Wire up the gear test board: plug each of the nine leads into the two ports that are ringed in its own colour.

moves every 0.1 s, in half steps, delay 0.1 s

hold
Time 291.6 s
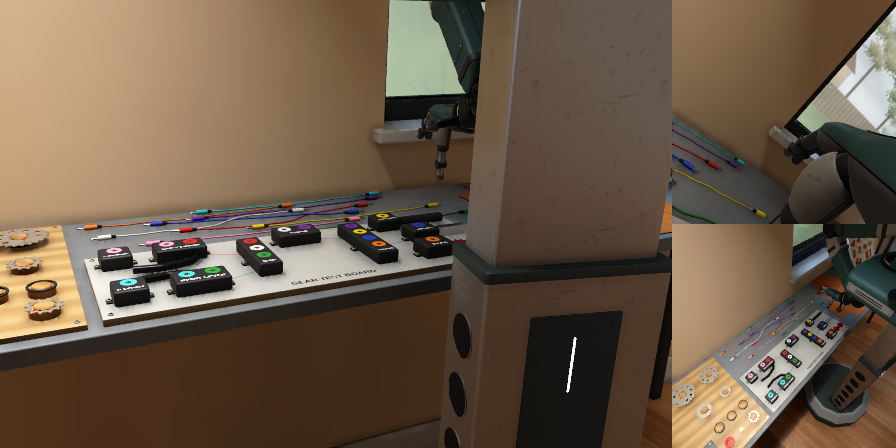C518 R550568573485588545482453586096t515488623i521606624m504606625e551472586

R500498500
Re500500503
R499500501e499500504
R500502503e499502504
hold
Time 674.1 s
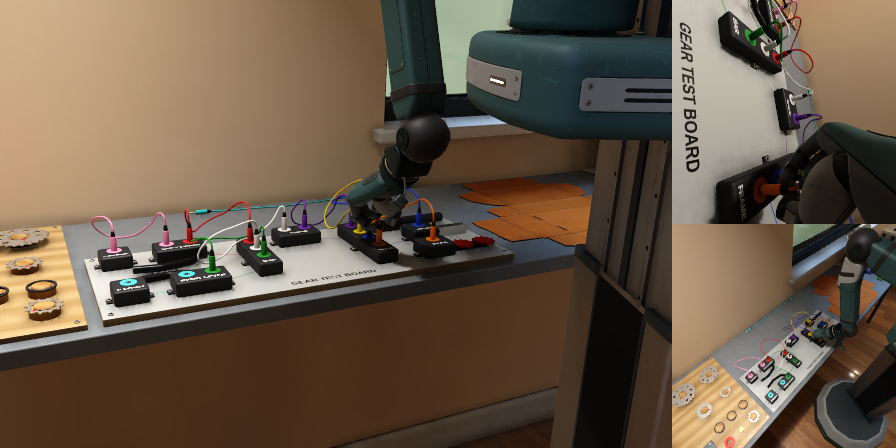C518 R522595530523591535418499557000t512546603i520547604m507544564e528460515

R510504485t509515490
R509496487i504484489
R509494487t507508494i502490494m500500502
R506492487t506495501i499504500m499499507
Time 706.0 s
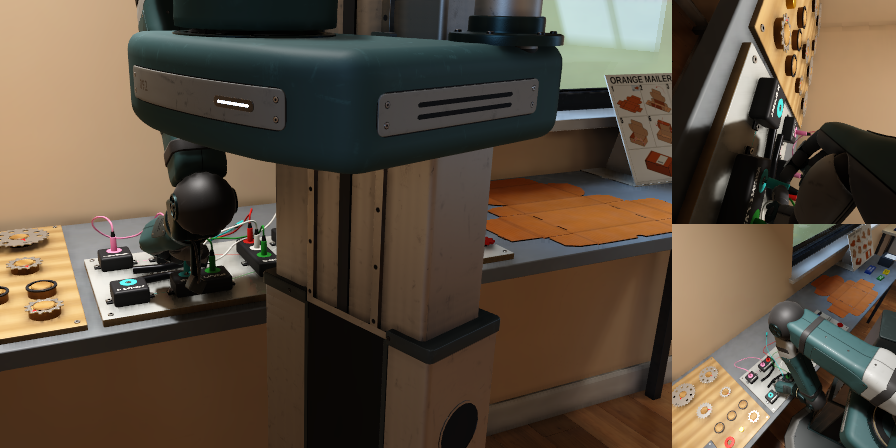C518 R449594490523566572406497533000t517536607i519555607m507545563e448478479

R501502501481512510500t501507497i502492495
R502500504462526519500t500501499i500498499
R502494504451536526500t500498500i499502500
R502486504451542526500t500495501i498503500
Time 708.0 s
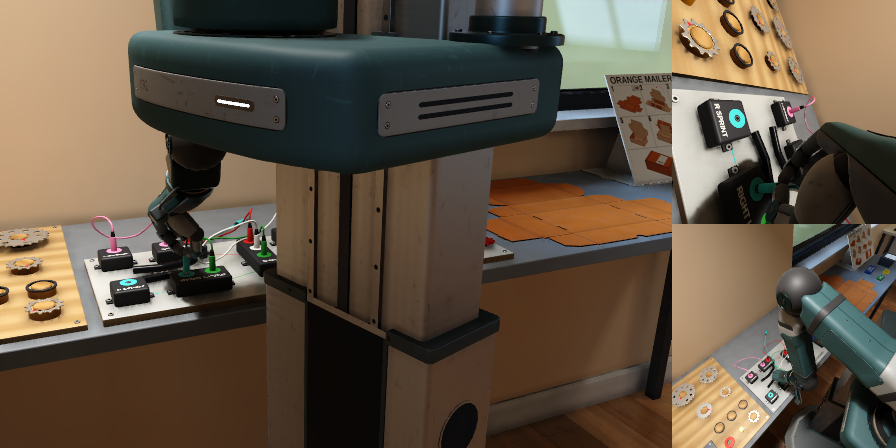C518 R449592489523594526425500567000t517536606i519554608m507544568e453456477

R501518499t503522486m500500497
R503518497
R503524497
R503528497m500501498
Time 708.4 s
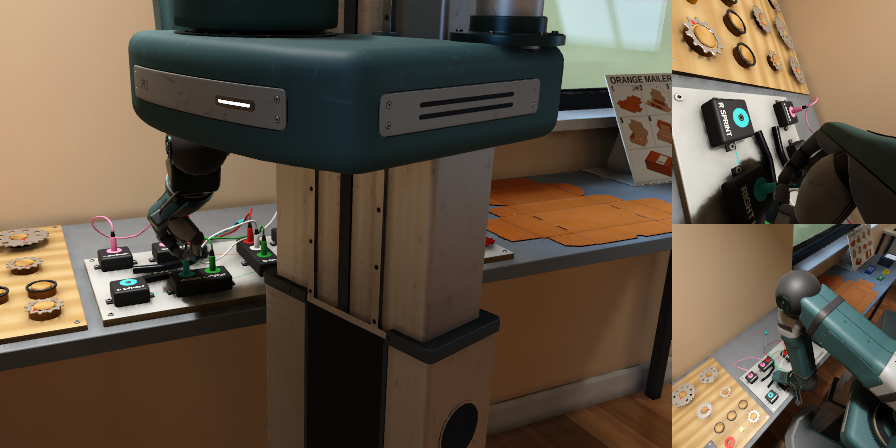C518 R449593489522594526425499567000t517537606i519554608m507544565e453457477

hold
R501524496
R500518497
R501510499t505522487i505479486
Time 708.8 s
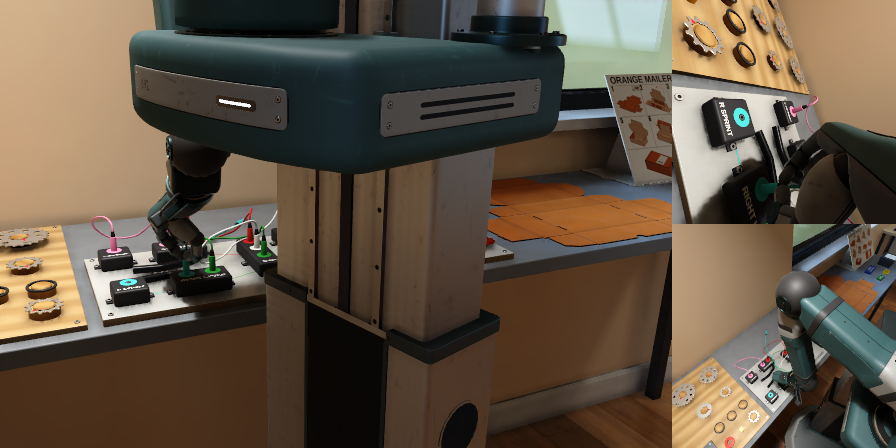C518 R449594489522594526426499567000t515536605i519554607m507545563e453457477

R503508500t504517491i503485490m500500502
R503504500t503506497i501497497m499500506
R500494497t502498500i499506500m499501508
R497484495500498500500t502497501i499508500m500498508
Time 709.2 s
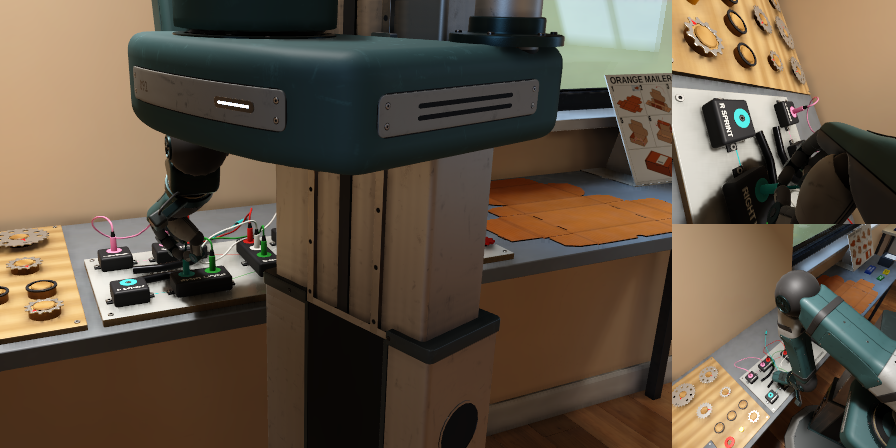C518 R449594489523594525425500567000t516536606i519554608m506544567e453456477

Rt501495501i498509501m500499504
R499494499t500497501i499504501m500499503
Rt500499500
Ri500499500
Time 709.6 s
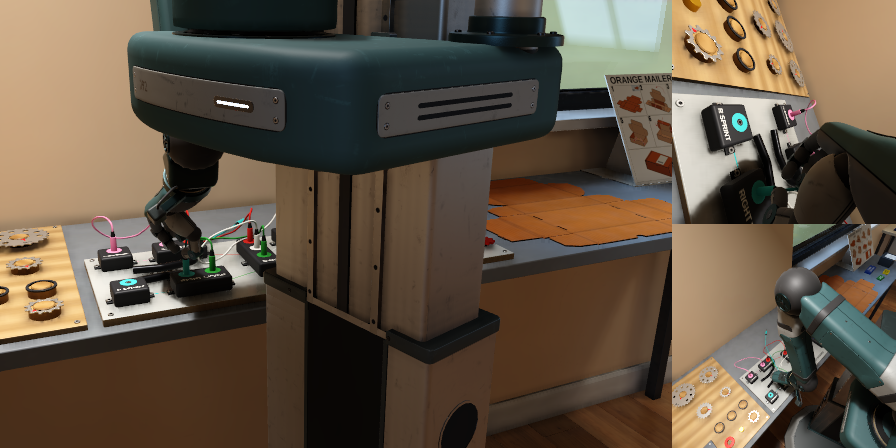C518 R448592488522594526425500566005t518532607i518562608m506543573e452455476

hold
hold
hold
R501500499
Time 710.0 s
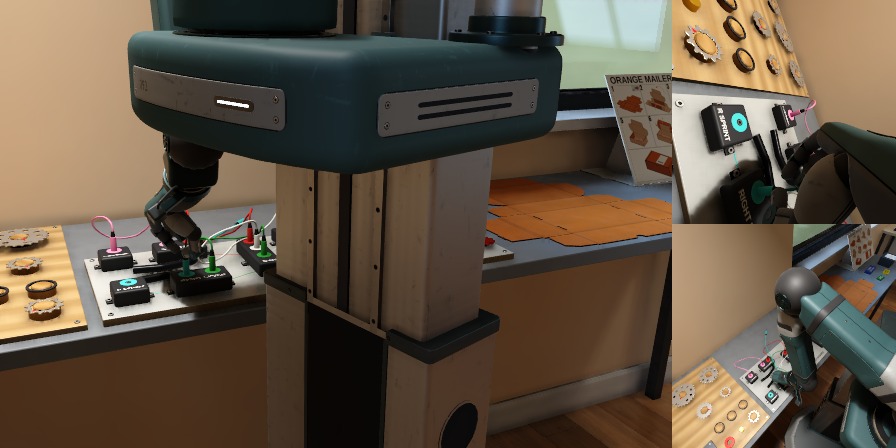C518 R448591488522594526425500566005t518533606i518562608m506543574e452455476

hold
hold
hold
R494478495500498500500t500498500i500501500
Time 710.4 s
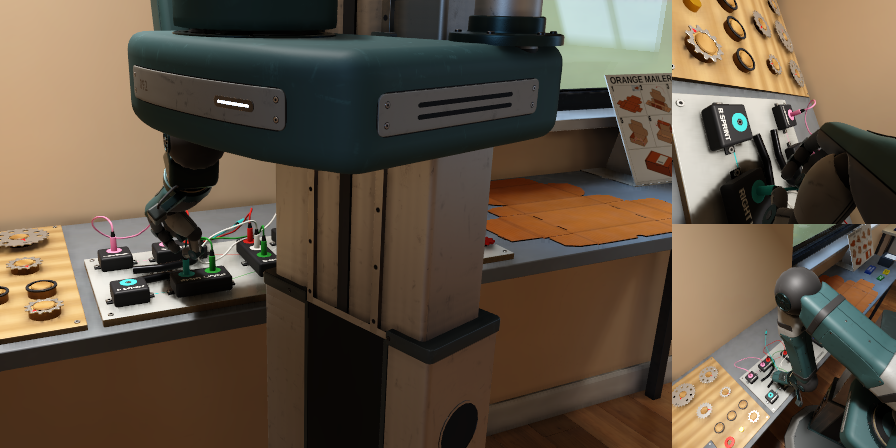C518 R448591488522594526425500566005t518533606i518562608m506543574e452455476

R487454491500496500500
R478432491501492501500
R470422495501492501500
R449418498506488505500
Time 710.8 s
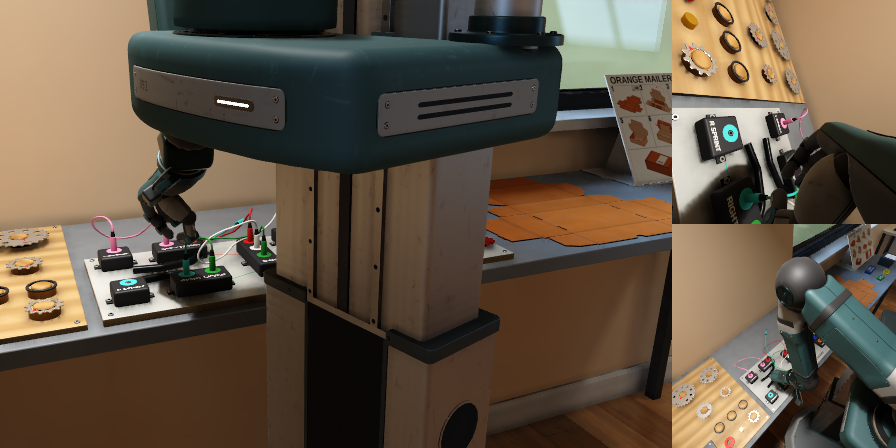C518 R445581487521594527422499563007t517531606i518563608m506543574e452441469

R429428499512484508500
R412454500515480510500
R406478500515480513500
R412496500514484515500
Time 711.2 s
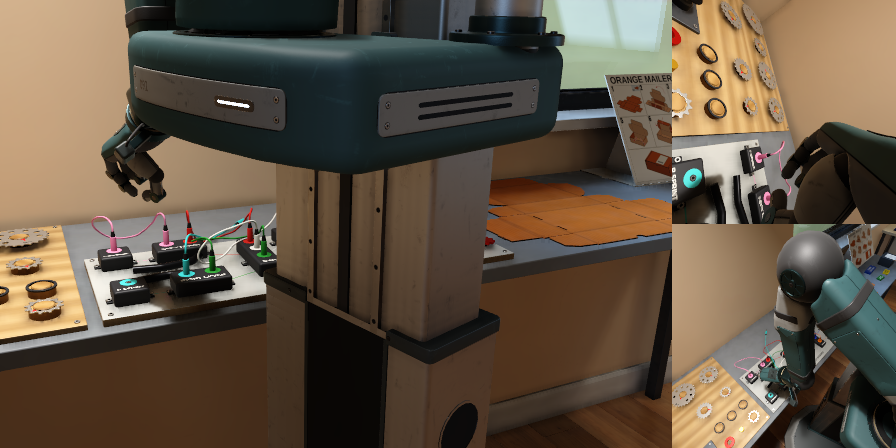C518 R432569487513593535417491554007t517531606i518563608m506543574e448433461

R423506499511486512500
R440514498508488509500
R454518497503492505500
R474512499
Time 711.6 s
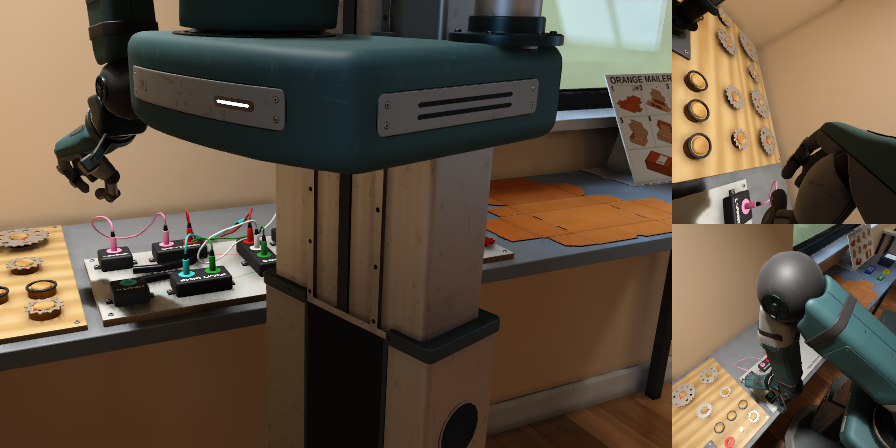C518 R415570487501590544412480544007t517531606i518563608m506543574e438439459

R490504499501498501500
hold
hold
B500500499
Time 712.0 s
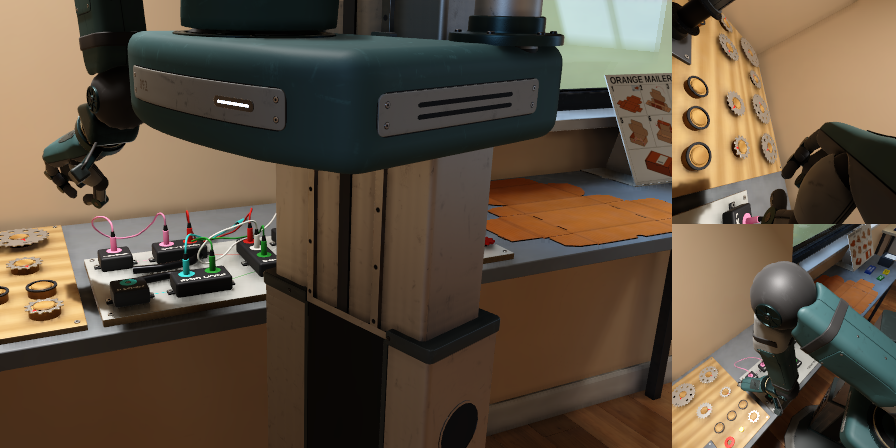C518 R413571487499590544412479542007t517531606i518563608m506543574e437440459

B500500491
B500500476
B500500458
B500500444
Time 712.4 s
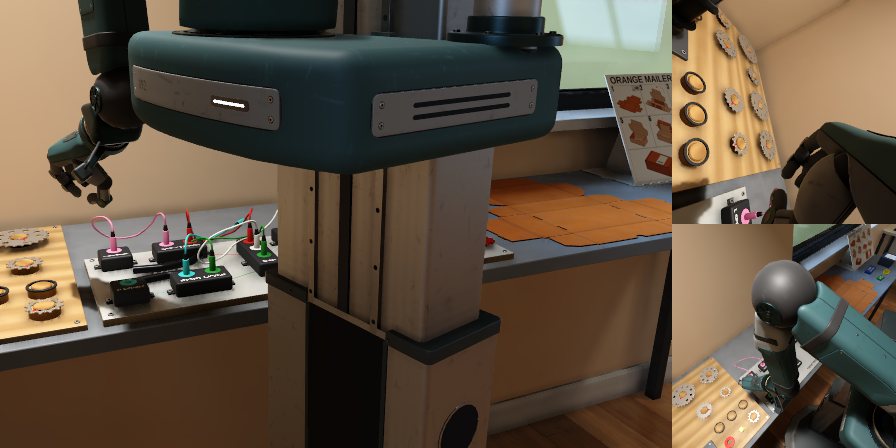C518 R416571491501590544414479546007t517531606i518563608m506543574e440440462

R501500501 B500500435
B500500430
B500500430
B500500434
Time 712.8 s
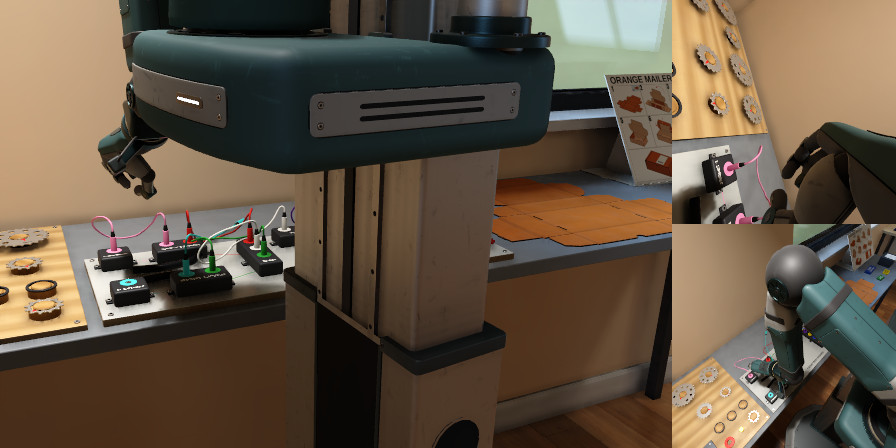C518 R430571503509590543423479560007t517531606i518563608m506543574e448440470

B499500444
B499500458
R500500500 B499500474
hold
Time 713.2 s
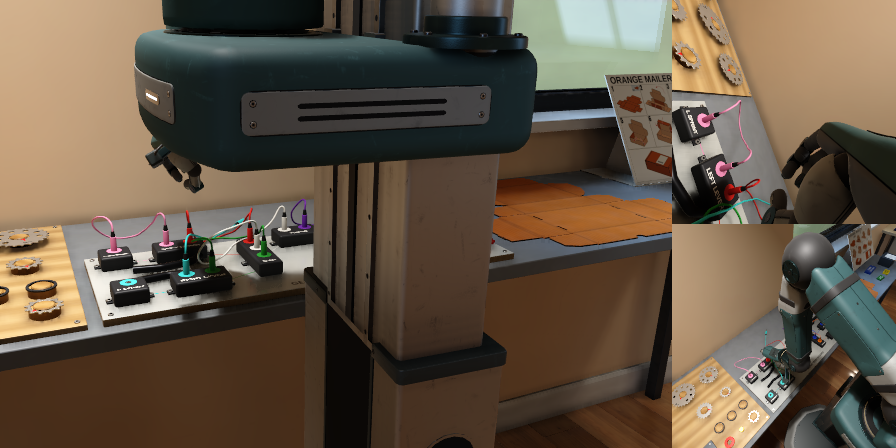C518 R447571514516590541435479572007t517531606i518563608m506543574e459440478

R499500499 B494500502
R499500499 B485500507
B475500510
B467500511
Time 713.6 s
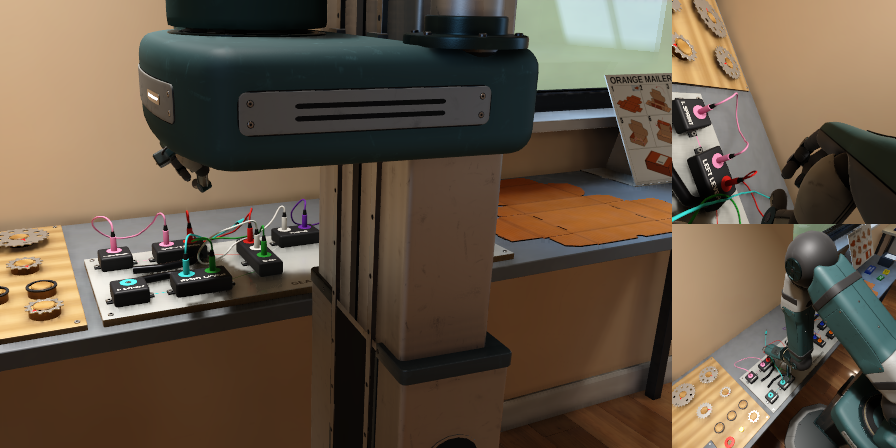C518 R449571514516590541434479572007t517531606i518563608m506543574e463440479

B459500514
B451499517
B444499521
B439499523
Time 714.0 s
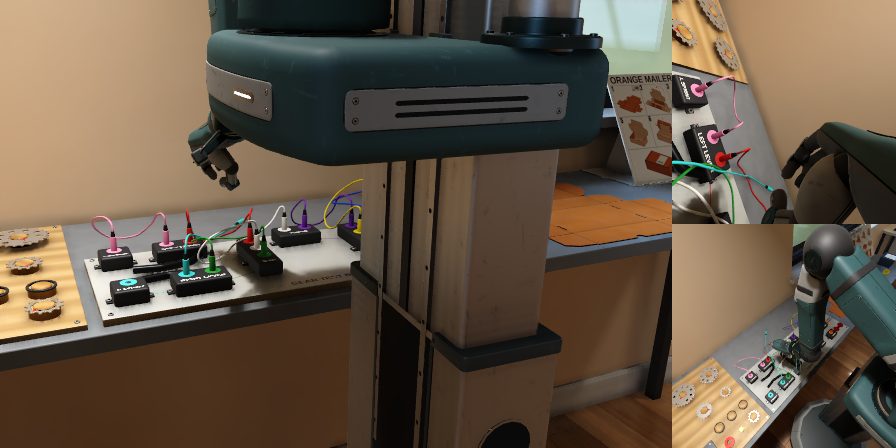C518 R459571518514590542431479569007t517531606i518563608m506543574e473440483

B435499525
B431498529
B428498530
B428498529
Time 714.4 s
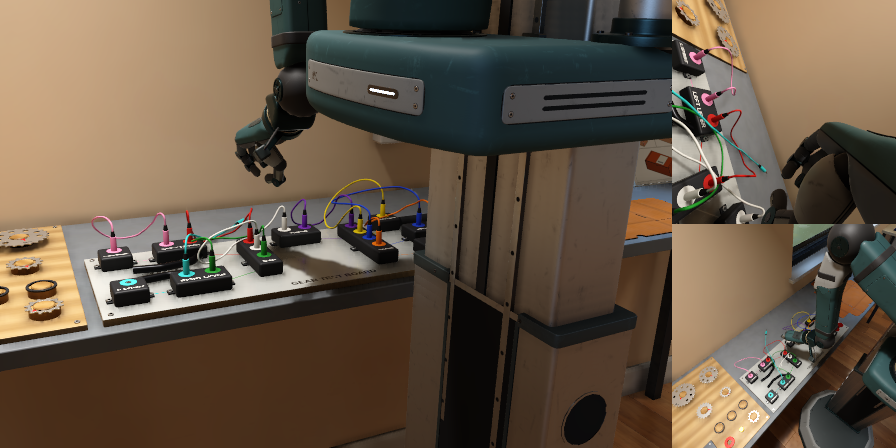C518 R479571526510590543425479563007t517531606i518563608m506543574e498440494

B429498528
B430498528
B433498527
B436499525
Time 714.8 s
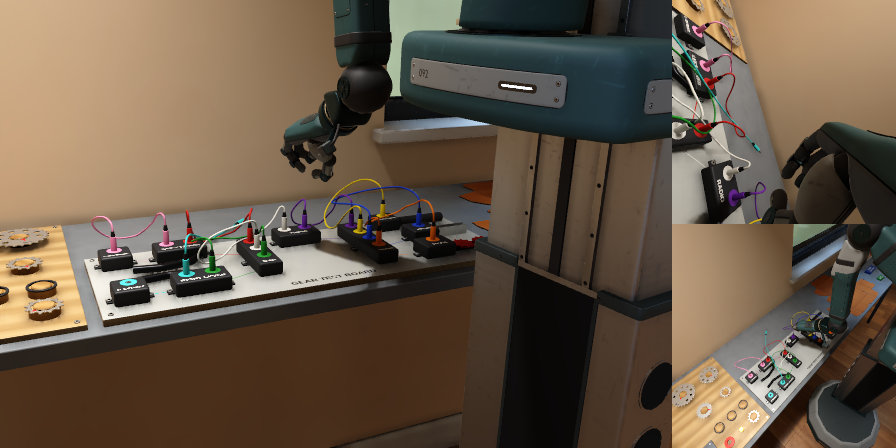C518 R497571536507590544420479556007t517531606i518563608m506543574e519440505

B442499523
B448499521
B456499519
B464499514
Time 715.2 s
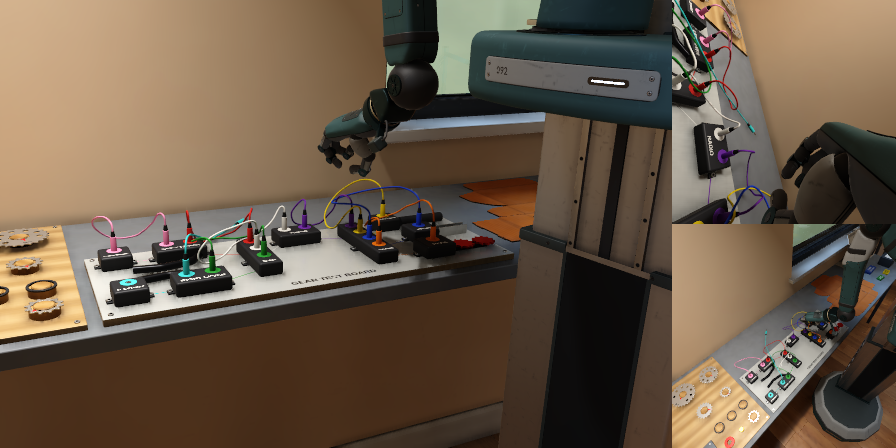C518 R511571544504590544417478551007t517531606i518563608m506543574e534440514

B473499511
B482500507
B491500503
hold
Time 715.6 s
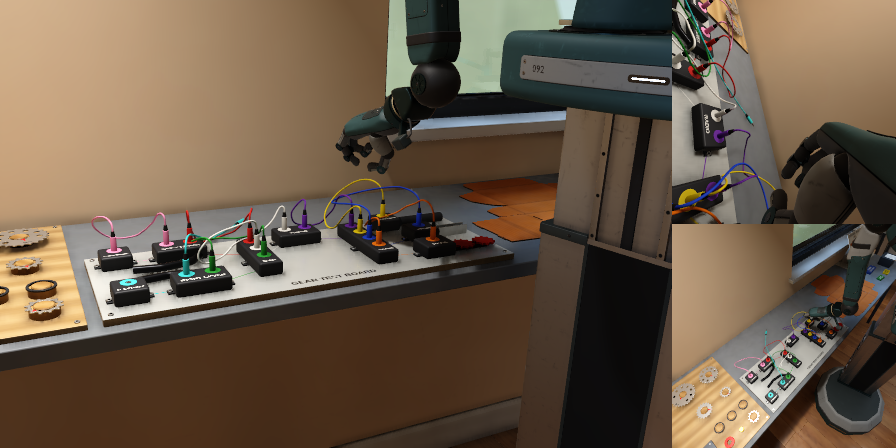C518 R517571549502590544415478549007t517531606i518563608m506543574e540440519

hold
hold
hold
hold
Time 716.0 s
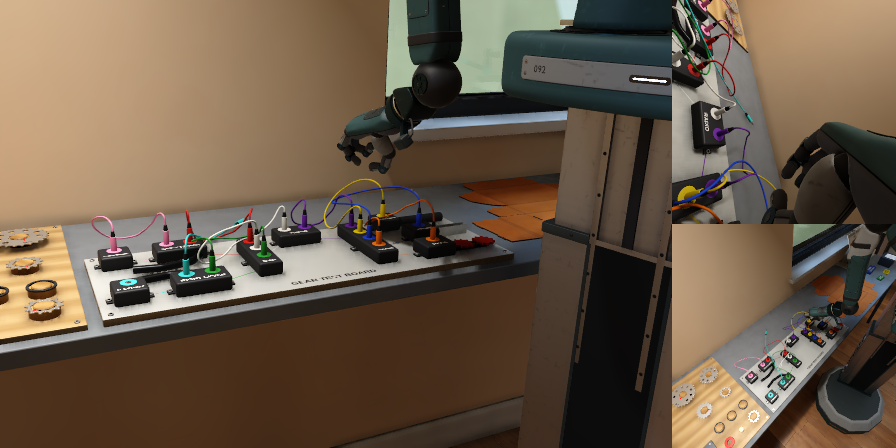C518 R517571549503590544415479549007t517531606i518563608m506543574e539440518

hold
hold
hold
R477502511497498500500
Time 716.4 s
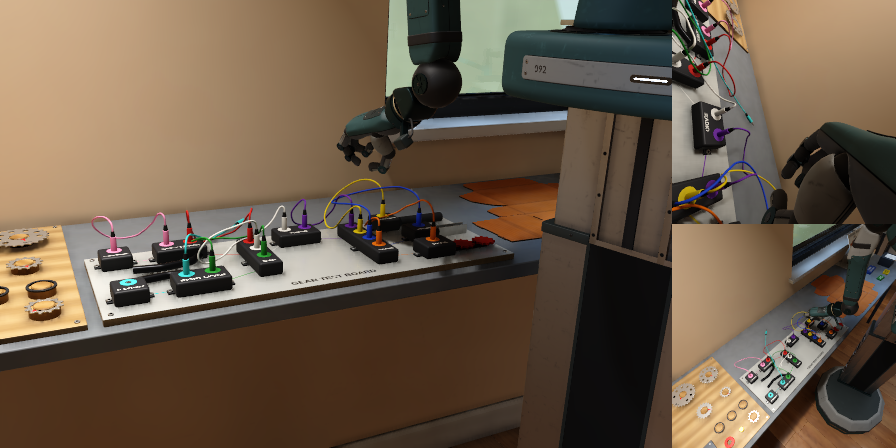C518 R517571549502590544415479548007t517531606i518563608m506543574e539440518

R452504524496496499500
R429504536494494498500
R413506541491492498500
R400506547491492498500
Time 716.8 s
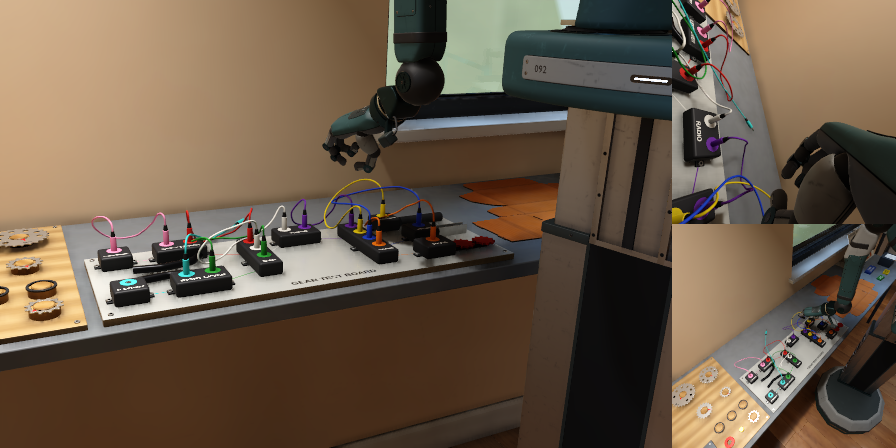C518 R506572554502591541413481546007t517531606i518563608m506543574e536440516

R391506551490494496500
R387506552490494496500
R387508552490494496500
R387512552491496498500
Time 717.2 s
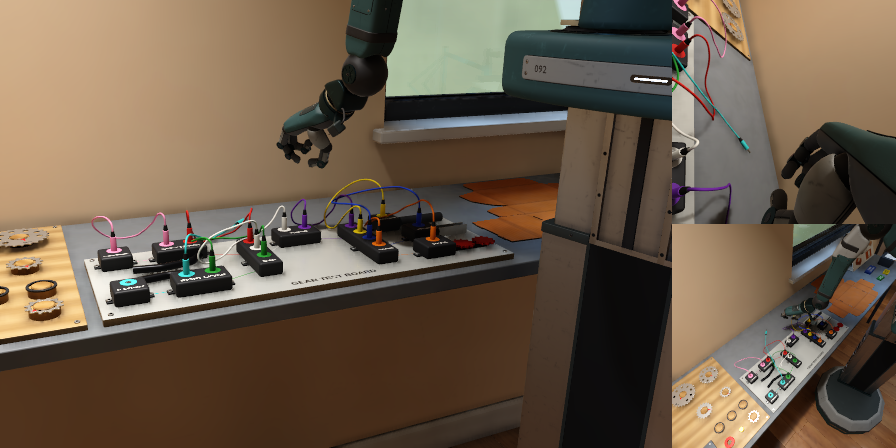C518 R484574565503594534411487543007t517531606i518563608m506543574e531446515

R388520551491496498500
R402542544493496496500
R423564533
R452578521497498500500
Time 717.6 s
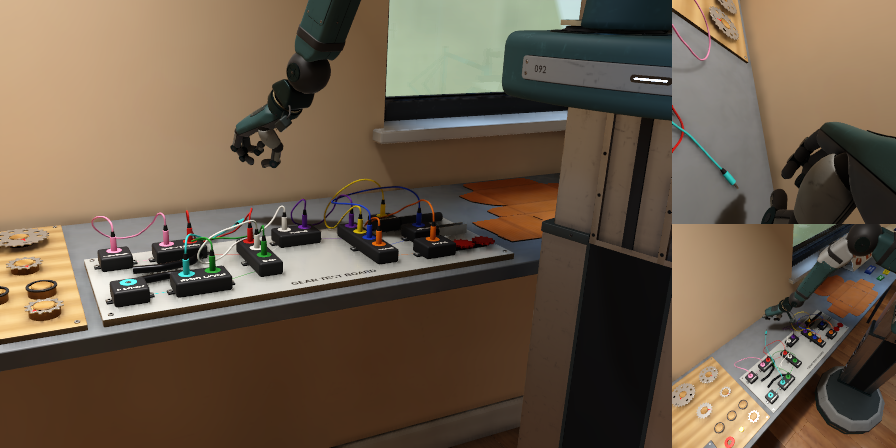C518 R462580575505596529409493541007t517531606i518563608m506543574e524462516

R474578512
R486568504
R490554502
R494530500
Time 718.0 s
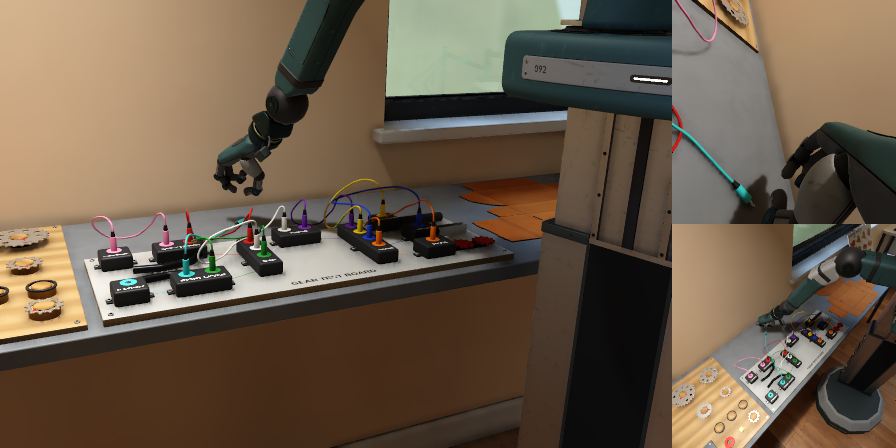C518 R457595577505596528409493541007t517531606i518563608m506543574e522478517

hold
hold
R501500499
R500504500
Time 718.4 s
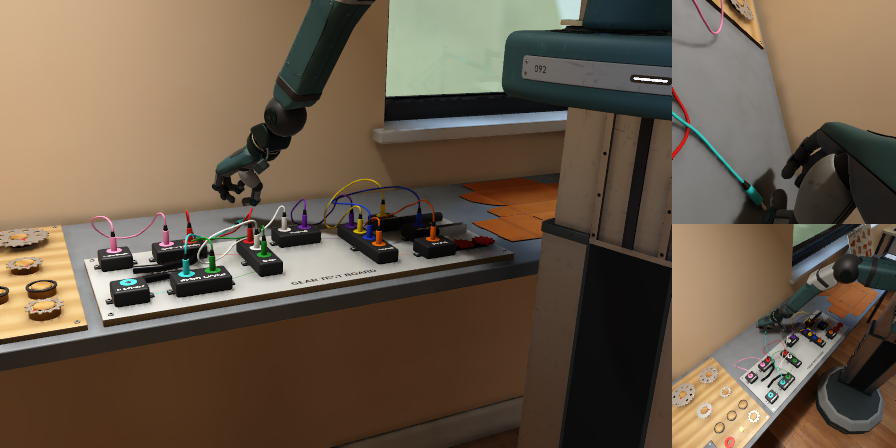C518 R456597577505596528409493541007t517531606i518563608m506543574e522479517

R500520500497502500500
R501536499496506502500
R500542500496506502500
R500540500
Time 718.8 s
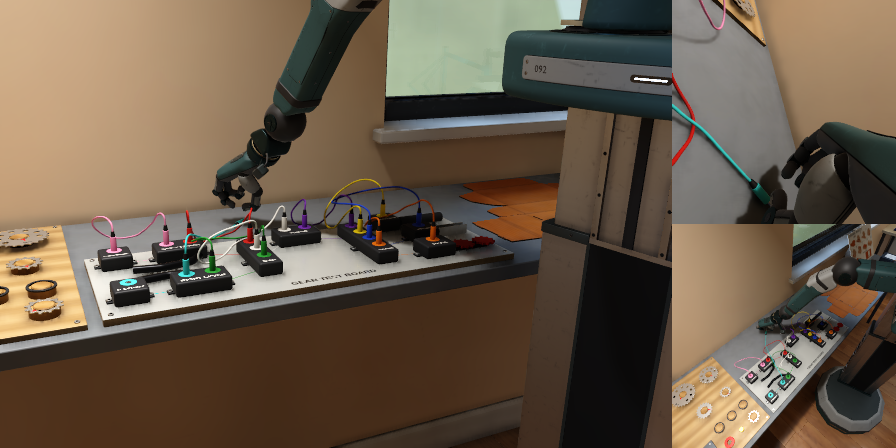C518 R456602577505597526410493543007t517531606i518563608m506543574e522485517

R501534499499502501500
R501524499t500505500i501494500
R500512500
hold
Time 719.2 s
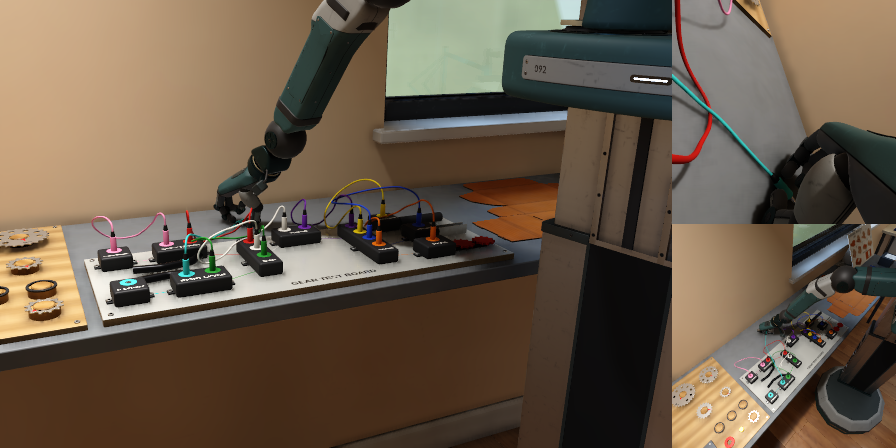C518 R456608577505597525411493545004t517533606i518560608m506543574e522491517

Ri500495500
Ri500495500
Rt501497500i500499500
Rt501505496i501494496m500500499
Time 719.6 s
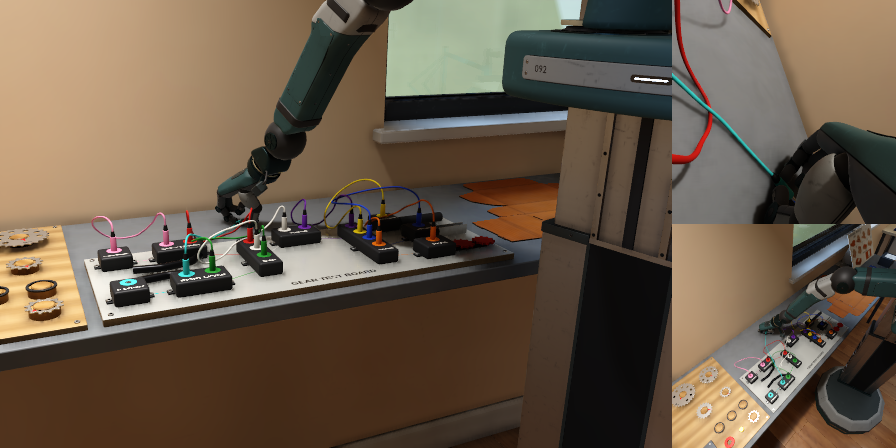C518 R456608577504597525411493545000t517535607i519556608m506543574e522491517

Rt502513492i503488491m500500497
R503502500t502518490i503484489
R501494499t502516491m500500497
R500488500t502517491i504483489m500500497
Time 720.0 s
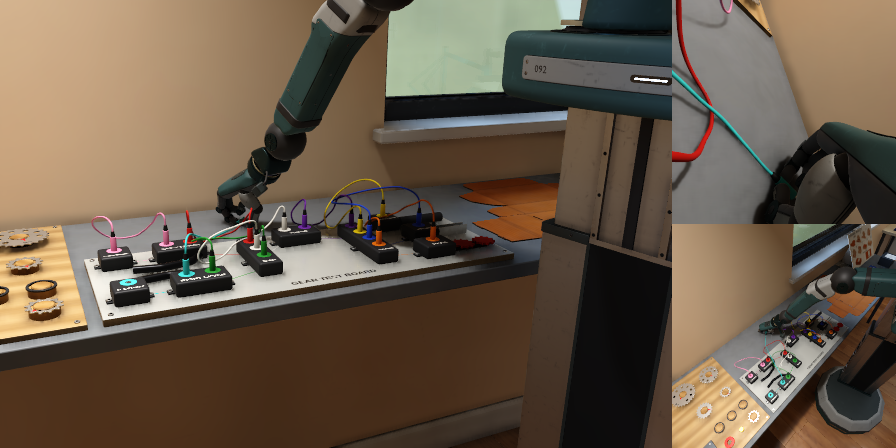C518 R456609577505597525411493545000t518537604i519555607m506543571e522490517

R499480501t502515492i503484490m500500497
R501476501t501511495i502488493m500500497
R503462497t501507497i502491495m500500497
R504444496499502501500t501506497i502492495m500500497
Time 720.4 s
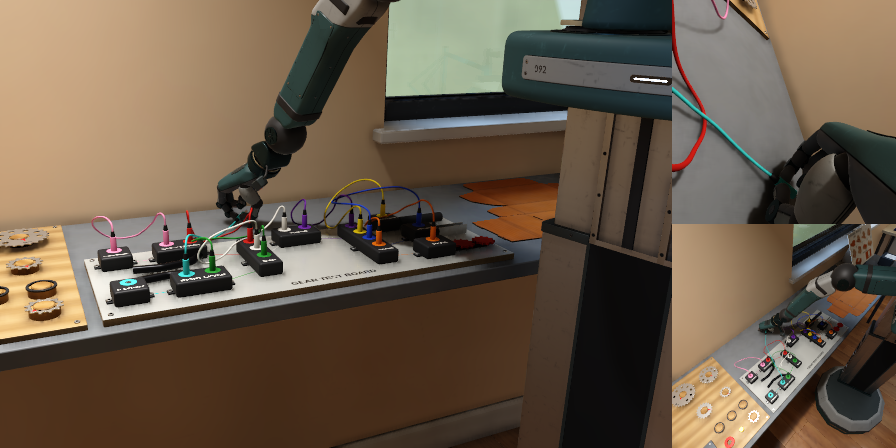C518 R456604577504597525411493545000t517537605i519554608m506543568e522484517

R508424491496506504500m500500497
R513410485495510506500m500500497
R519396479492514509500t501508496i500491494m500501498
R522392472490518515500t502510495i501489493
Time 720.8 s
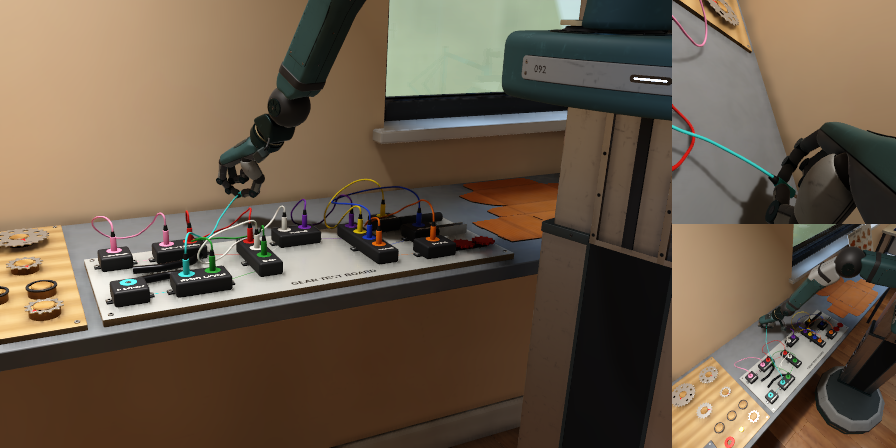C518 R458588575502598522413490549000t517536605i520554608m506544564e523464516

R532406464483530522500t502512494i502488492m500501499
R540428455476538530500t502514492i503486490
R542456452475542534500t502516491i504485489
R542476452474542536500t502517490i504483488
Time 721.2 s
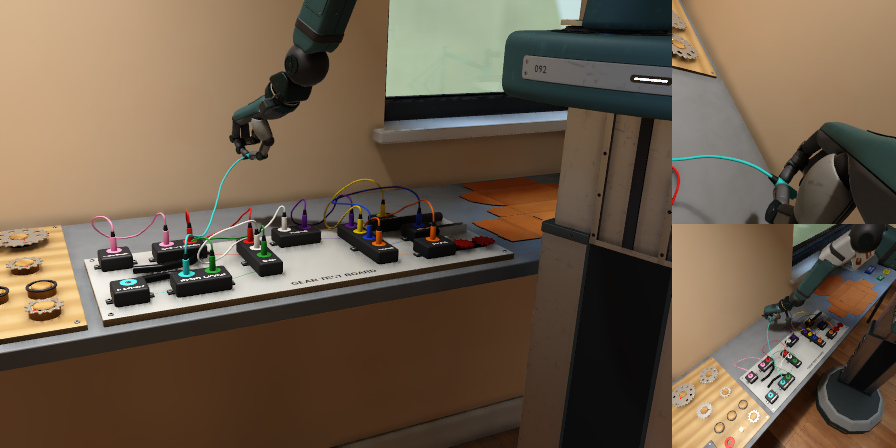C518 R465570566487599510429484569000t518536605i519554608m506545563e528446512

R542492452473542537500
R541500454473540537500
R542504452473538537500
R542504452473536537500t502515491i504485489
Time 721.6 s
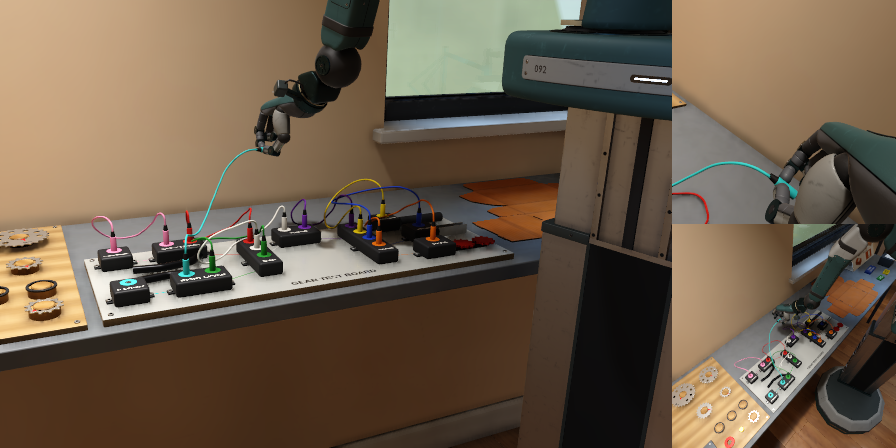C518 R473568556462593499458484589000t518537605i519554608m506545563e530442511

R538506454475534534500t502512493i503487491
R534510458478528531500t502514492i504486490
R530516460484520524500i503486490
R525518466490512515500t500509495i502490493m500501499
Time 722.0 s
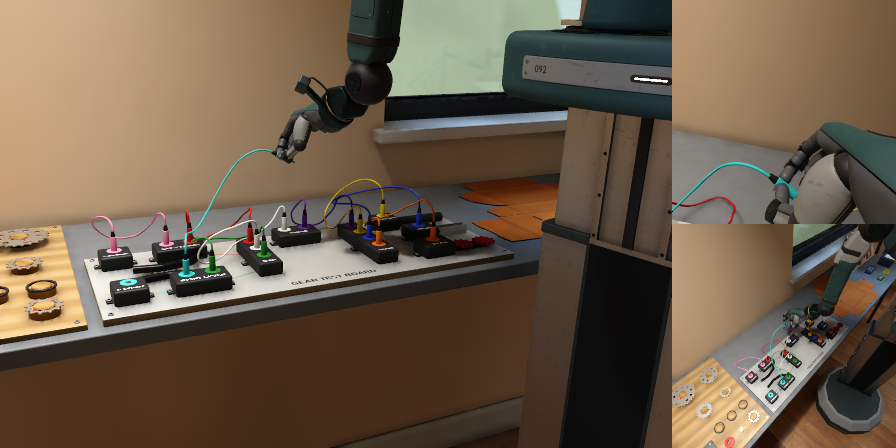C518 R480569546441580495482493598000t518537605i519554608m506545563e529444512

R514512481493506507500t500506497i502492495
hold
R500502500500500500500
R499500499
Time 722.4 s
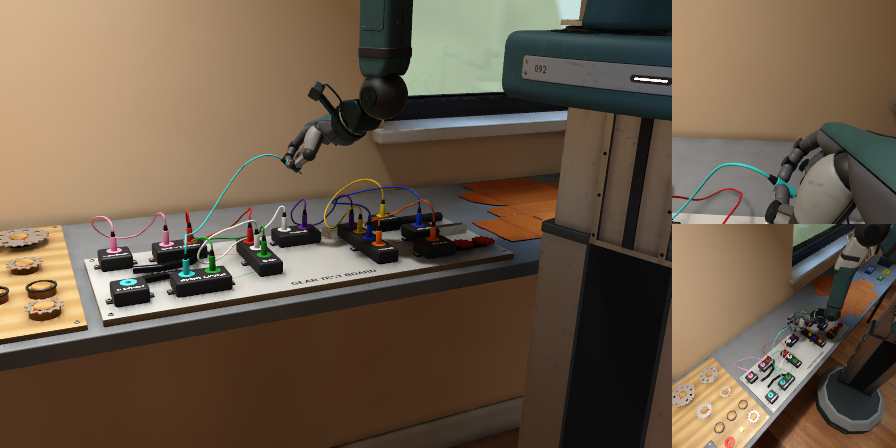C518 R482571543437577495486496599000t518536606i521554608m506546562e528446512

hold
B505500500
B513500500
B523500500
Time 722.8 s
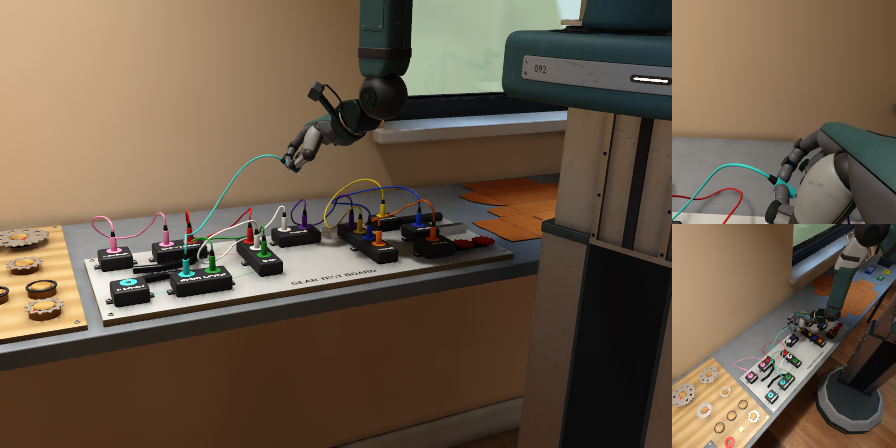C518 R482571542437577495486496599000t518536606i521554608m506546562e526446511

B532500500
B541500500
R500500500 B549500500
B556500500
